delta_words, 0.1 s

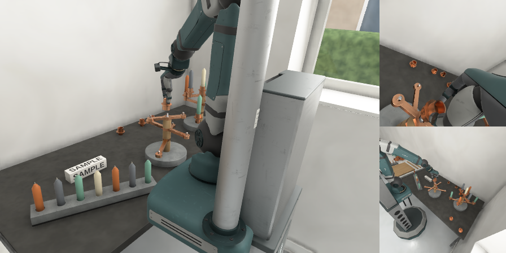R -70 317 984, 0 100 -1, -36 1 93, 12, tips 15 28 124, 15 66 125, 7 45 63. Base. Camera 1342, 3 40 92, 100 -7 0

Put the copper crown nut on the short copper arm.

R right 1 away 1 tipaway 0 close 12t501512497i502488496m500500500 B500500500
